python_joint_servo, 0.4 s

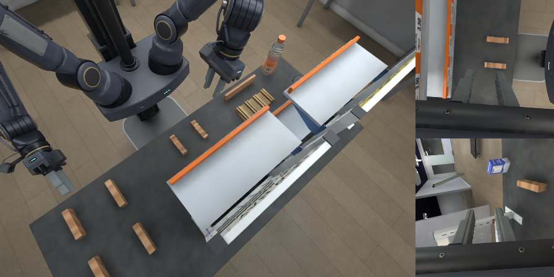R joints 58 -2 4 133 -75 -46 120, 404 -419 293, 94 0 -34, -34 0 -94, 29. L joints 25 32 70 81 150 -87 -47, 452 85 400, 2 -34 -94, -100 1 -2, 32. Torso joints 511. Base. Camera 713 -171 912, -26 26 -93, 64 77 4
right.servo_j([1.011, -0.038, 0.073, 2.317, -1.308, -0.796, 2.088])
right.gripper.move(0.029)
left.servo_j([0.433, 0.553, 1.228, 1.418, 2.610, -1.512, -0.816])
left.gripper.move(0.032)
torso.move(0.511)
base.move(0.000, 0.000, 0.000)

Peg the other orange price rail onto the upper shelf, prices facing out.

right.servo_j([1.010, -0.039, 0.074, 2.316, -1.307, -0.792, 2.090])
left.servo_j([0.864, 0.531, 1.632, 1.630, 2.603, -1.542, -0.793])
